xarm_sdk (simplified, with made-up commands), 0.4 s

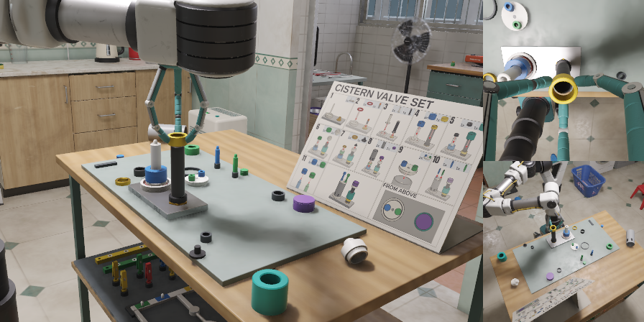R 370 -244 978, 0 0 -100, -60 -80 0, 36, tips 0 -24 198, 20 12 199, -22 13 199. Base. Camera -204 -1025 1240, 66 68 -31, 72 -69 3
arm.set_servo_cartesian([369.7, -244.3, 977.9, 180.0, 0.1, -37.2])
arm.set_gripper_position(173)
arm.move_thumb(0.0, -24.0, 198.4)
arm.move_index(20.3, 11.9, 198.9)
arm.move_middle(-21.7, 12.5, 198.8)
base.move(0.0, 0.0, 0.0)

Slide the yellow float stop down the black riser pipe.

arm.set_servo_cartesian([369.6, -244.3, 969.5, 180.0, 0.0, -37.2])
arm.set_gripper_position(101)
arm.move_thumb(0.0, -12.6, 195.3)
arm.move_index(3.6, 2.7, 193.0)
arm.move_middle(-3.7, 4.5, 192.8)
base.move(-0.1, 0.2, 0.0)
